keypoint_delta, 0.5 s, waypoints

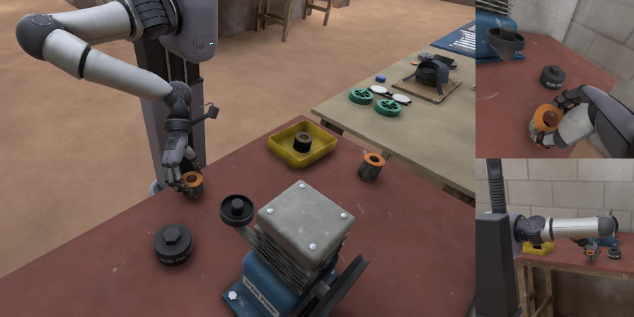R -87 481 457, 40 89 -20, -44 0 -90, 44, tips 13 8 105, 17 64 105, 3 65 105, -10 60 103. Camera 532, 3 66 75, 100 -5 0

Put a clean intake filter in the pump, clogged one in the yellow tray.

R535385456493501492511501517t501517498i500489498m500493499r500497499
